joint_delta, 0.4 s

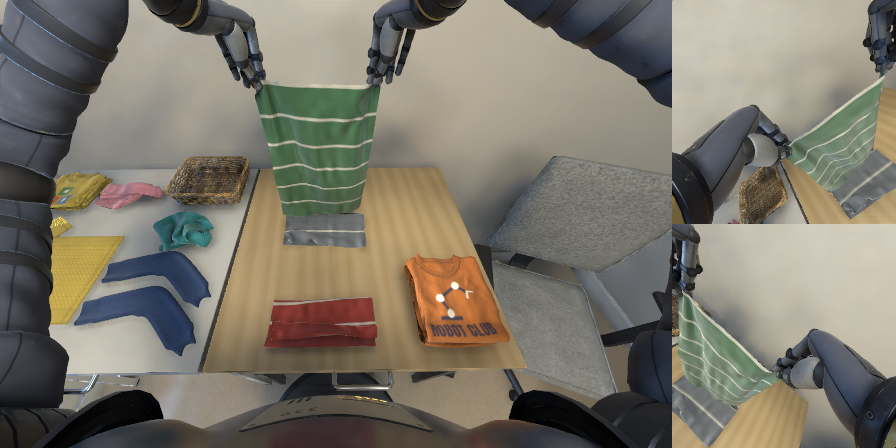R joints 111 35 -83 96 77 -72 53, 599 -73 1234, 15 15 -98, 95 23 18, 0, tips 14 45 124, 23 49 125, 4 51 126, -12 47 122, -28 49 109. L joints 89 39 -52 99 66 -88 42, 596 142 1229, 14 -17 -97, -96 21 -18, 0, tips 14 -42 125, 17 -52 126, 3 -48 124, -13 -47 122, -27 -49 110. Torso joints 702. Base. Head 0 52. Camera 125 0 1406, 61 0 -79, 0 -100 0

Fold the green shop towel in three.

R506503502512501493506500t504520492i497490496m500493497r500500500l500500500 L502505503513503494507500t504478491i502515494m501504498r500500500l500500500 B468500499 E499500
